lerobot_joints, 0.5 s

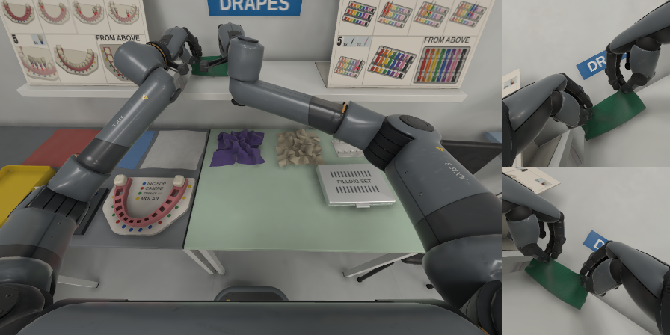R joints 74 30 -64 83 3 -53 82, 751 81 1188, 66 21 -72, 72 11 69, 0, tips 18 42 121, 25 58 123, 6 59 122, -14 43 56. L joints 41 44 -25 100 20 -39 46, 751 171 1183, 66 -29 -69, -70 7 -71, 0, tips 18 -42 121, 24 -57 124, 6 -55 123, -14 -43 56. Torso joints 673. Base. Head 0 52. Camera 125 0 1421, 61 0 -79, 0 -100 0
{"right_j1.pos": 74.0, "right_j2.pos": 29.9, "right_j3.pos": -64.0, "right_j4.pos": 83.3, "right_j5.pos": 3.0, "right_j6.pos": -53.1, "right_j7.pos": 82.5, "right_grip.pos": 0, "right_thumb_x.pos": 17.5, "right_thumb_y.pos": 42.4, "right_thumb_z.pos": 120.8, "right_index_x.pos": 24.5, "right_index_y.pos": 58.1, "right_index_z.pos": 123.4, "right_middle_x.pos": 5.6, "right_middle_y.pos": 59.1, "right_middle_z.pos": 122.4, "right_ring_x.pos": -13.5, "right_ring_y.pos": 42.5, "right_ring_z.pos": 56.3, "left_j1.pos": 40.5, "left_j2.pos": 44.4, "left_j3.pos": -25.0, "left_j4.pos": 100.0, "left_j5.pos": 20.3, "left_j6.pos": -38.5, "left_j7.pos": 45.9, "left_grip.pos": 0, "left_thumb_x.pos": 17.8, "left_thumb_y.pos": -41.9, "left_thumb_z.pos": 121.1, "left_index_x.pos": 24.4, "left_index_y.pos": -56.5, "left_index_z.pos": 123.5, "left_middle_x.pos": 5.6, "left_middle_y.pos": -55.3, "left_middle_z.pos": 122.6, "left_ring_x.pos": -13.6, "left_ring_y.pos": -43.1, "left_ring_z.pos": 56.2, "t1.pos": 673.4, "forward.pos": 0.0, "left.pos": 0.0, "turn_left.pos": 0.0, "pan.pos": 0.1, "tilt.pos": 52.1}

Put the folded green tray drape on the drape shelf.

{"right_j1.pos": 70.0, "right_j2.pos": 32.5, "right_j3.pos": -65.8, "right_j4.pos": 92.6, "right_j5.pos": 2.0, "right_j6.pos": -58.7, "right_j7.pos": 85.1, "right_grip.pos": 0, "right_thumb_x.pos": 18.1, "right_thumb_y.pos": 49.2, "right_thumb_z.pos": 118.2, "right_index_x.pos": 24.7, "right_index_y.pos": 53.6, "right_index_z.pos": 121.9, "right_middle_x.pos": 5.6, "right_middle_y.pos": 57.0, "right_middle_z.pos": 122.1, "right_ring_x.pos": -13.4, "right_ring_y.pos": 42.4, "right_ring_z.pos": 56.5, "left_j1.pos": 32.4, "left_j2.pos": 47.1, "left_j3.pos": -24.4, "left_j4.pos": 108.8, "left_j5.pos": 18.1, "left_j6.pos": -41.2, "left_j7.pos": 49.7, "left_grip.pos": 0, "left_thumb_x.pos": 18.8, "left_thumb_y.pos": -49.7, "left_thumb_z.pos": 118.1, "left_index_x.pos": 24.4, "left_index_y.pos": -51.5, "left_index_z.pos": 121.6, "left_middle_x.pos": 5.6, "left_middle_y.pos": -52.4, "left_middle_z.pos": 121.3, "left_ring_x.pos": -13.4, "left_ring_y.pos": -42.6, "left_ring_z.pos": 56.4, "t1.pos": 673.6, "forward.pos": 0.0, "left.pos": 0.0, "turn_left.pos": 0.0, "pan.pos": 0.1, "tilt.pos": 52.1}
